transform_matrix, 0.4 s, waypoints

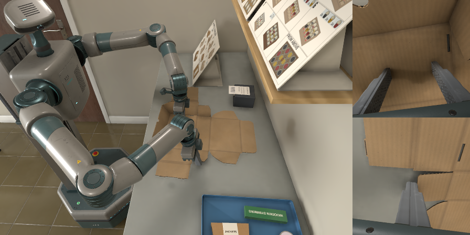R 692 -286 23, 25 6 -97, 20 97 11, 0. L 617 -31 15, 1 0 -100, 15 99 0, 79. Base. Camera 644 -860 845, -5 72 -69, 100 2 -5
right matrix: -0.947 0.203 0.249 0.692 0.224 0.973 0.061 -0.286 -0.230 0.114 -0.967 0.023; gripper: 0.000
left matrix: -0.989 0.148 0.014 0.617 0.148 0.989 -0.001 -0.031 -0.014 0.001 -1.000 0.015; gripper: 0.079
base: 0.000 0.000 0.000

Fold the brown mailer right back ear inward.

right matrix: -0.944 0.201 0.262 0.692 0.246 0.958 0.149 -0.280 -0.221 0.205 -0.953 0.035
left matrix: -0.989 0.148 0.019 0.617 0.149 0.989 0.004 -0.031 -0.018 0.007 -1.000 0.001; gripper: 0.080
